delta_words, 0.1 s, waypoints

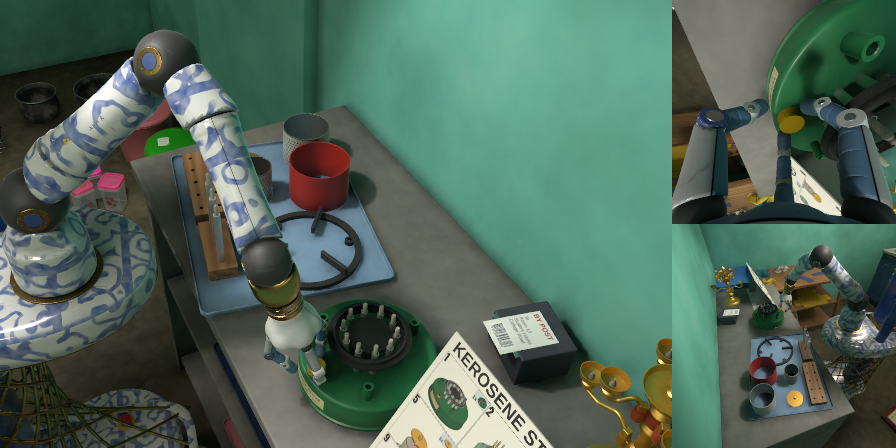R -9 970 706, 25 97 -1, 97 -26 -3, 43, tips 0 -29 147, 25 15 147, -26 15 146. Base. Camera 1052, 3 68 74, 100 -4 0

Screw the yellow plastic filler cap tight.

R right 2 near 6 ccw 24 tipleft 1 close 1t500500500i500500500m501499500 B500501500
